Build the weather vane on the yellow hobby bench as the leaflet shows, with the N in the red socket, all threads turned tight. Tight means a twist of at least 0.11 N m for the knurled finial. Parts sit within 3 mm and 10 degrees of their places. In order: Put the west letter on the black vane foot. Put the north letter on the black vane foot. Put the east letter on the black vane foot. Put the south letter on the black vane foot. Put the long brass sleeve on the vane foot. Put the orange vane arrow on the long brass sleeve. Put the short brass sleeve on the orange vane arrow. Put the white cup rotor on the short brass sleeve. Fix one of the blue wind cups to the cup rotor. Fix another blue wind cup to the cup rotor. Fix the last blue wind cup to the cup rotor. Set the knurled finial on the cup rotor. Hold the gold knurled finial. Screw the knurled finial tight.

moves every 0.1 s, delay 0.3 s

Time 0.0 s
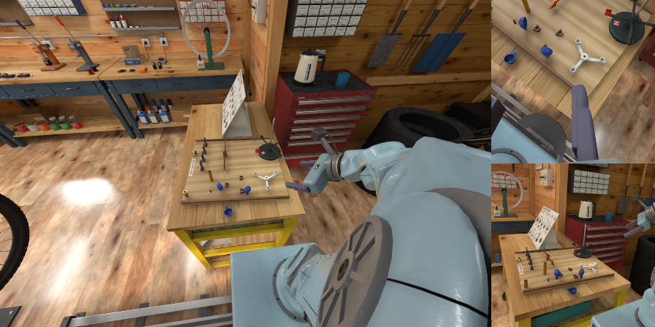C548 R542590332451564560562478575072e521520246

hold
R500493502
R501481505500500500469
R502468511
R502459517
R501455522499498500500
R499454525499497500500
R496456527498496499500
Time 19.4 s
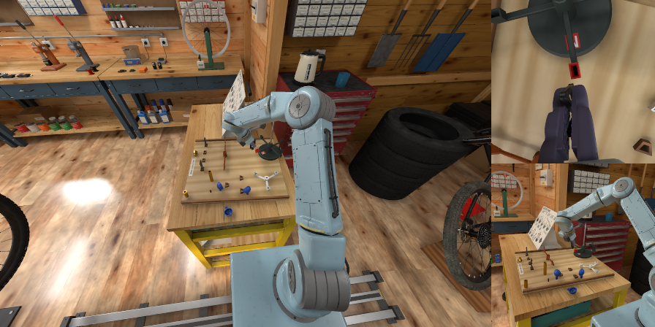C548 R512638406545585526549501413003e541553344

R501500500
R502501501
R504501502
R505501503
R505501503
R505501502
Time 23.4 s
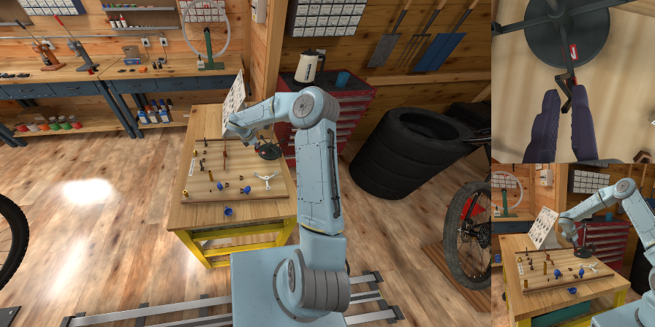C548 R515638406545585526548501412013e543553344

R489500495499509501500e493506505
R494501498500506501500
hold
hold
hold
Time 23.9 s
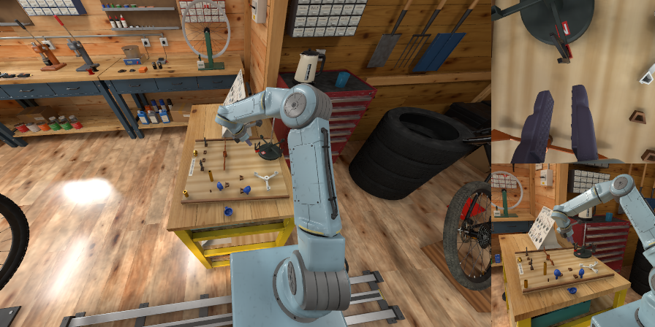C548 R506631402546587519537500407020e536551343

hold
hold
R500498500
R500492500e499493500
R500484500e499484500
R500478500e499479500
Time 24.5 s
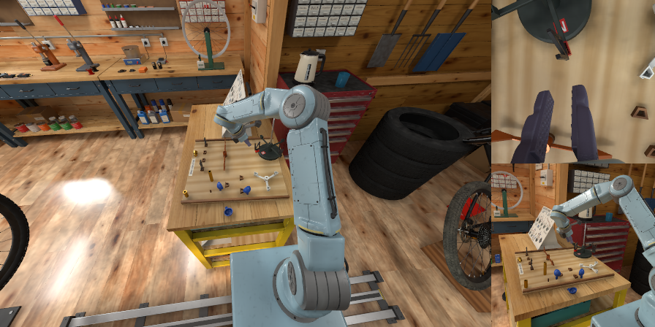C548 R505631402546587518535501406020e536552343

R500477500e500479500
R500481500e500481501
R501488500e500486502
Re499494502
R500500500
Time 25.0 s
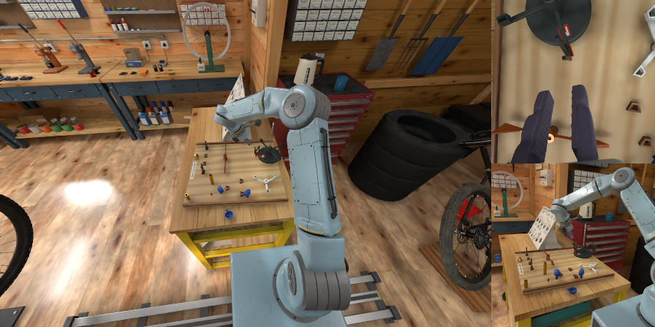C548 R505630402546587518535501406020e536551342

hold
hold
hold
B500503500
B500514500
B500530500
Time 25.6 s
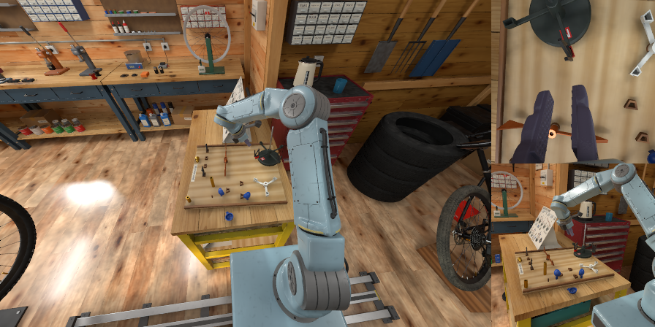C548 R505632402546587518535501407020e536551343

B500543500
R498500500 B500549500
B500547500
B500538500
B500523500
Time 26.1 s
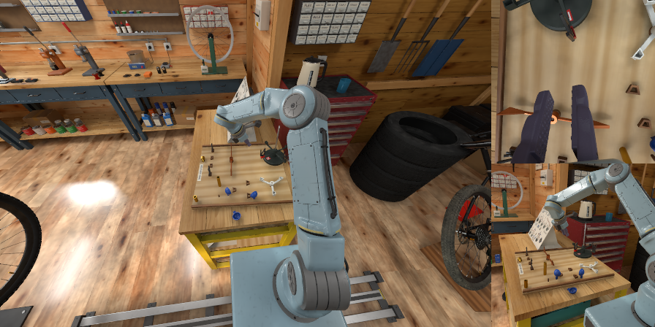C548 R505631402546587518535501407020e536551343

hold
hold
hold
hold
hold
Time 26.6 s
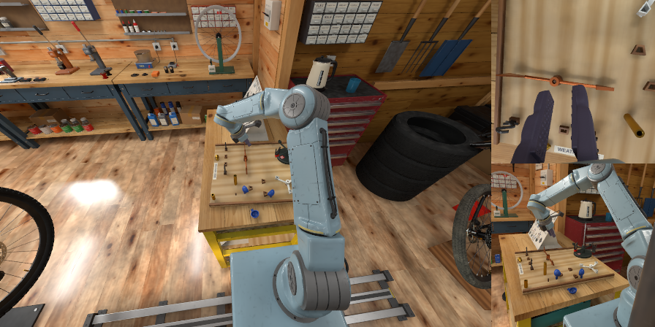C548 R505631402546587518535501407020e537551343

hold
R490504497500505501500
R480509493499511502500
R476512492499520503500
R479511492500528504500
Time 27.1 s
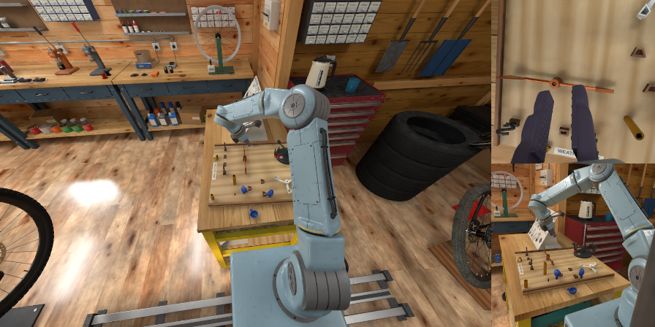C548 R505631402546587518535501407020e536551343

R480510492500532506500
R480510492500533506500e492519512
R480511493501533506500e495519512
R479512493501532505500e496517510
R479511493502532505500
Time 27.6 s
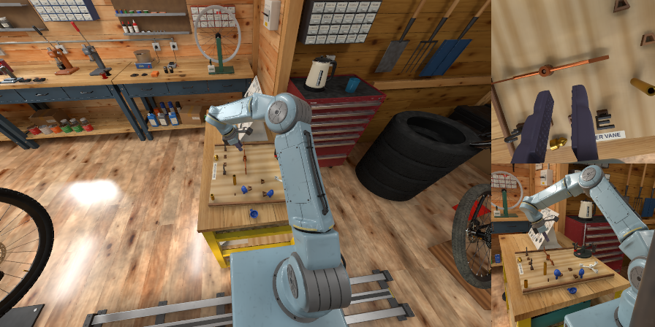C548 R494637398544590499495501400020e528559347

R479511493503533505500
R480511494503533505500
R480512495504532504500
R480513495504532504500e505508505
R480513495505533503500e506507505
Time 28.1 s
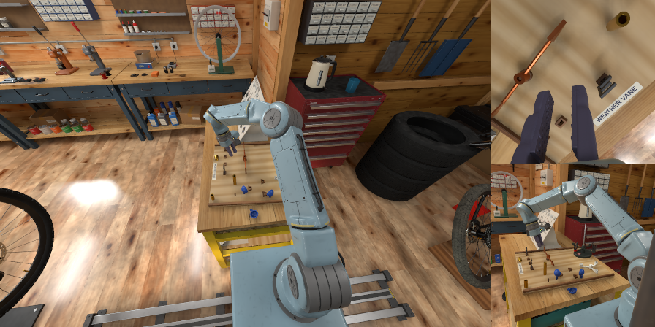C548 R483643394527594479438501422020e526567352

R482514495505532502500
R483516496505530502500
R486517496503523502500
R490516497502514501500
R494511498501507500500
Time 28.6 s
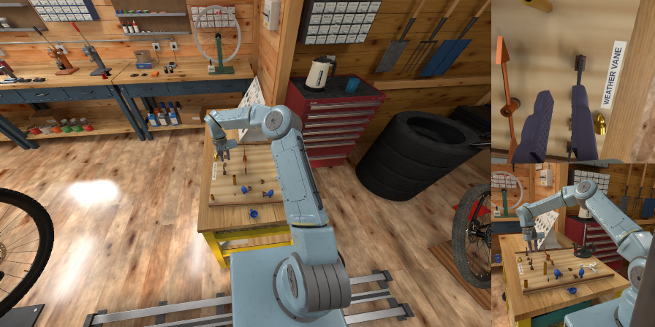C548 R472650391508597477404501471020e528571355

hold
hold
hold
hold
hold
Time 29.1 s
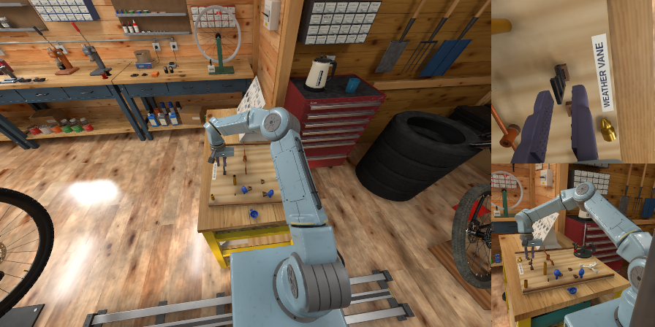C548 R467657390501598479400500495020e527573356

R505506500
R508513499
R508516498500501500500
R505515498
R504513498
R504509498
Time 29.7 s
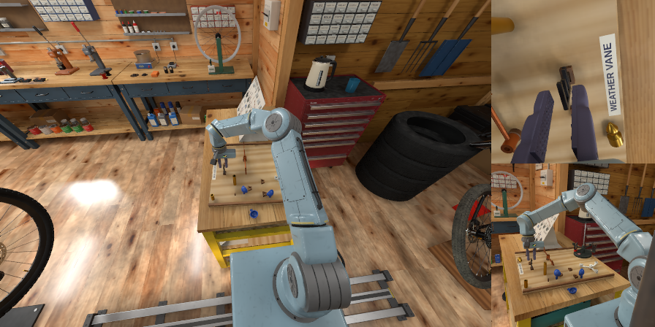C548 R470660389501598479400500495020e528574356

R502504499
hold
hold
R500500500500500500480
hold
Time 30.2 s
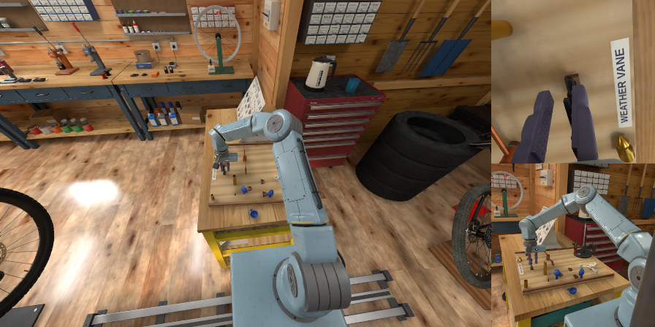C548 R471665389501598479400500496020e530576358

hold
hold
hold
hold
hold
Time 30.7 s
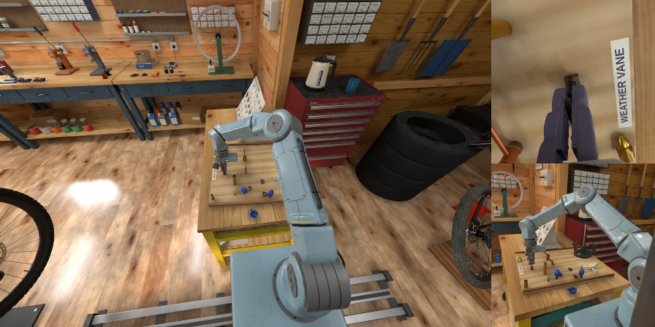C548 R471665389501598479400500496004e530576358

hold
R501488501e505495498
R505475503e509488495
R518468510
R530469518
R539474524
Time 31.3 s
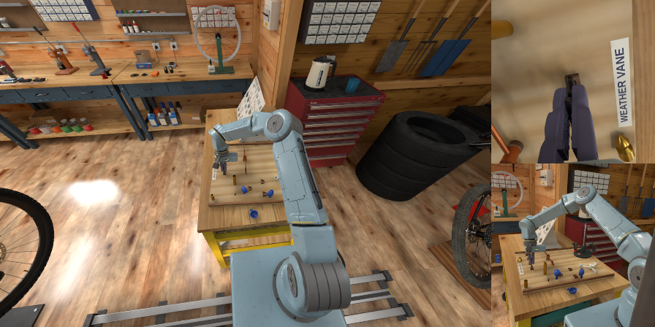C548 R472663389501598479400500496004e530575357

R541480526500502500500
R540486525500511500500e524497499
R538490523500521500500e524499499
R532493520500529500500e521499499
R525495517500532500500e518499498
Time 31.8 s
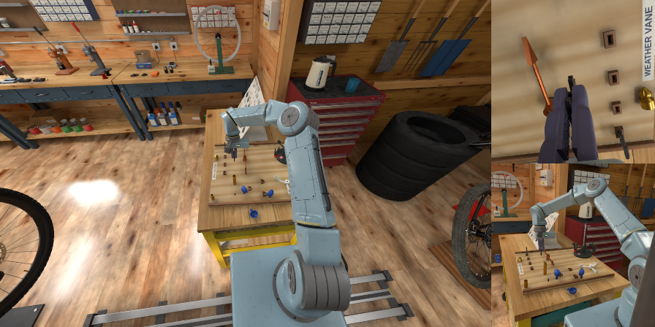C548 R488648399500598479400500497004e540568354

R522496515500533500500
R522497515500533500500
R521498515501532500500
R521498515501532500500
R522498515500532500500
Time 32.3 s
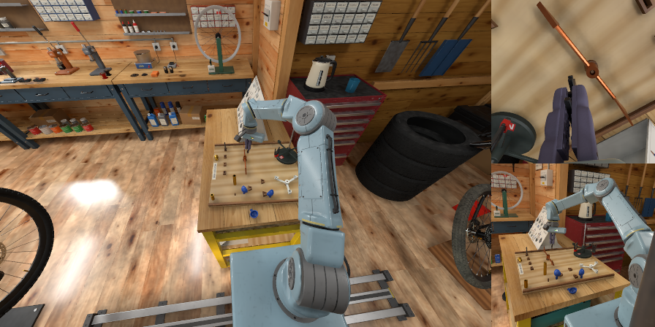C548 R504644409490598482412500547003e551567353

R522498515500532500500e513499497
R522499515500533500500
R522500515500532501500
R522500515501532500500
R523500515501533500500
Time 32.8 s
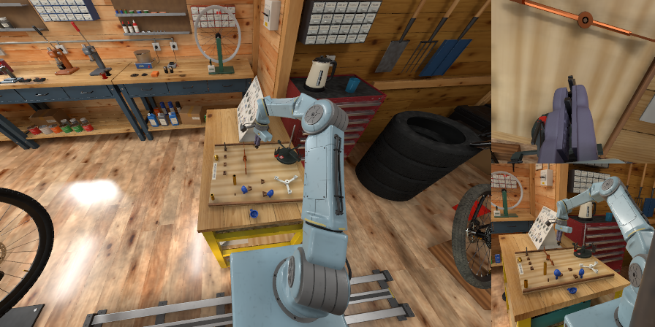C548 R516643417482598491455500589003e558565352

R523499515500533500500
R523500516500533500500e504500499
R522501516500532500500
R523501515500532500500
R524501515500533500500
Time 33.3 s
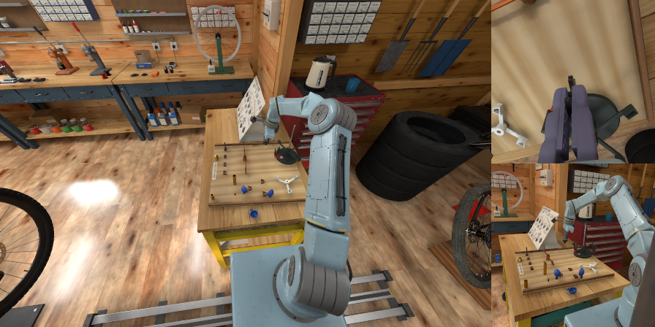C548 R528643425480598503515500599003e560564350

R525501516500533500500
R528503518500531500500
R530505520501527500500
R526508517501518500500
R519509513500508500500
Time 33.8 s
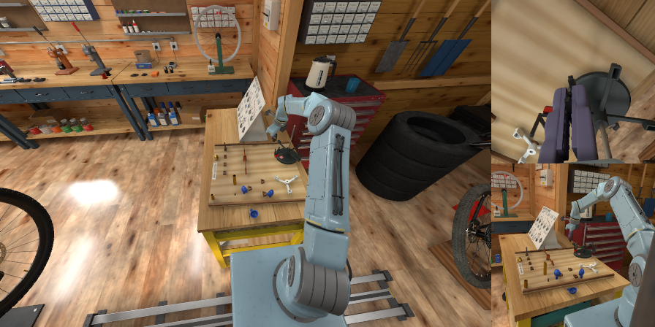C548 R541644434486598514570500572003e560565351

R510506507500503499500
R504503502
R500500499500500500500e504501500
hold
hold
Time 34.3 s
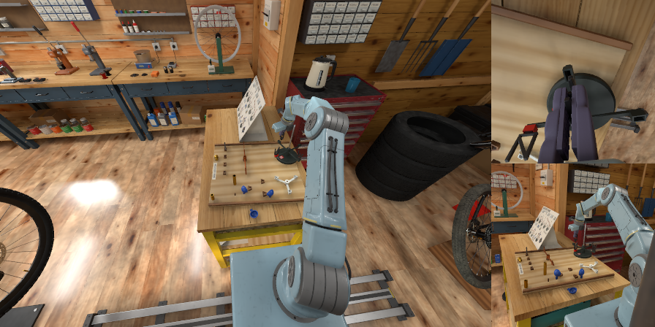C548 R553647441490598518587500549003e560572354

R499500500
R498501501
R497502501
R495503501
R495503501
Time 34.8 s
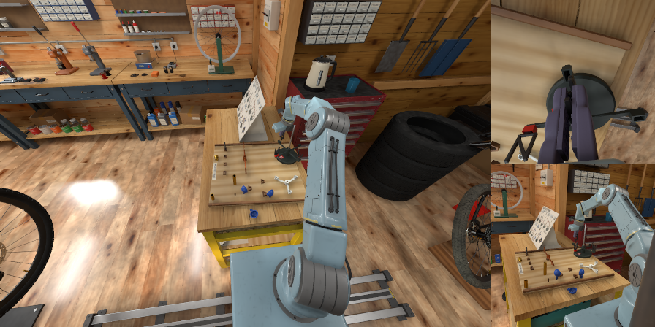C548 R553647441490598518587500548003e561572354

R496503501
R498503501
R500503500
R500504500
R500505500
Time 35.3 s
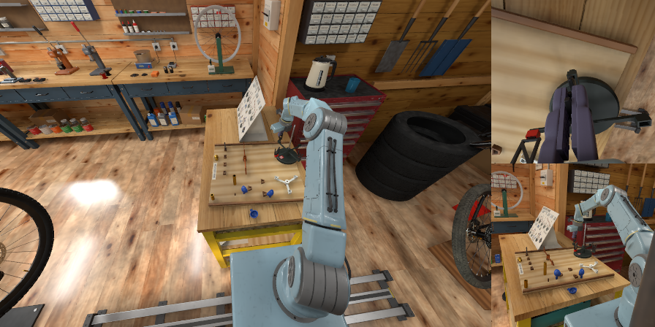C548 R551649442490598518587500549003e560573355

R500506500
R500506500
R500506500
R500505500
hold
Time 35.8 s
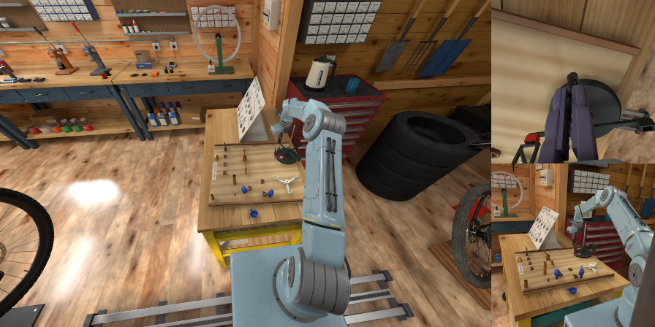C548 R551651442490598518587500549004e560574356

hold
R500502500499500500510
R500502500499500500507
hold
hold
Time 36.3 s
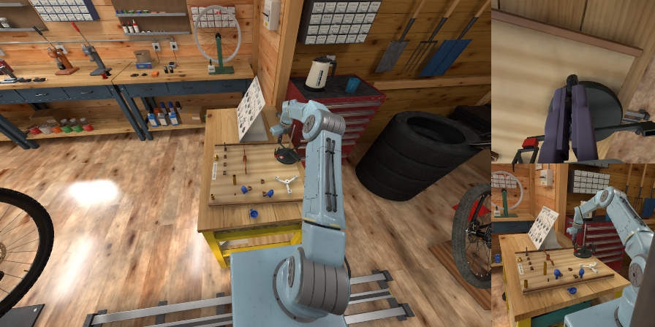C548 R551653442490598518587500549004e560575356

hold
R502499501
R503495500
R503485498
R498478494
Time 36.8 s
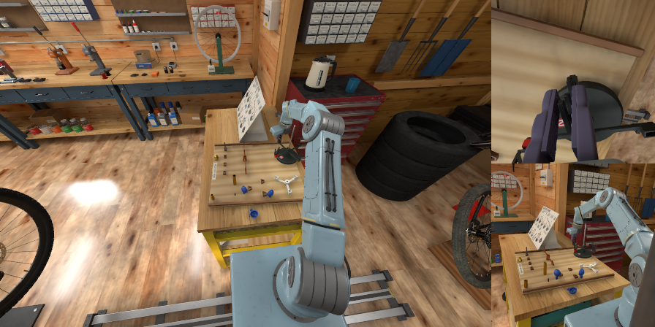C548 R551653442490598517587500549013e560575356

R488477486
R475483481500500500507
R462490480
R455497482e481482492
R452500485500501500500e478488495
